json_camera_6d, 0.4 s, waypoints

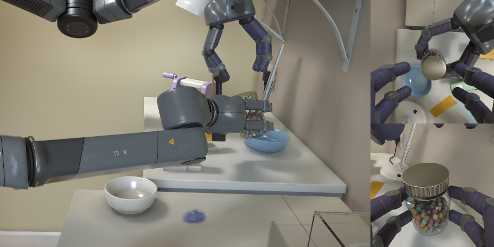R 158 -11 994, 63 5 78, 78 -5 -63, 55, tips 22 -42 175, 22 31 175, -22 34 175, -22 -42 176. L 130 -126 976, 23 95 20, -96 25 -11, 70, tips 22 45 176, 22 -45 176, -22 -45 176, -22 45 176. Camera 390, 8 -95 -30
{"right": {"position": [0.158, -0.011, 0.994], "rotation": [-0.006, -0.997, 0.074, 0.779, -0.052, -0.625], "gripper": 0.055, "thumb": [0.022, -0.042, 0.175], "index": [0.022, 0.031, 0.175], "middle": [-0.022, 0.034, 0.175], "ring": [-0.022, -0.042, 0.176]}, "left": {"position": [0.130, -0.126, 0.976], "rotation": [0.152, 0.164, -0.975, -0.961, 0.253, -0.107], "gripper": 0.070, "thumb": [0.022, 0.045, 0.176], "index": [0.022, -0.045, 0.176], "middle": [-0.022, -0.045, 0.176], "ring": [-0.022, 0.045, 0.176]}}

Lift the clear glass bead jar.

{"right": {"position": [0.156, -0.014, 0.995], "rotation": [-0.016, -0.997, 0.070, 0.779, -0.057, -0.624], "gripper": 0.040, "thumb": [0.022, -0.018, 0.169], "index": [0.022, -0.010, 0.158], "middle": [-0.022, -0.010, 0.158], "ring": [-0.022, 0.010, 0.157]}, "left": {"position": [0.131, -0.126, 0.976], "rotation": [0.154, 0.163, -0.975, -0.960, 0.257, -0.108], "gripper": 0.071, "thumb": [0.022, 0.045, 0.176], "index": [0.022, -0.045, 0.176], "middle": [-0.022, -0.045, 0.176], "ring": [-0.022, 0.045, 0.176]}}
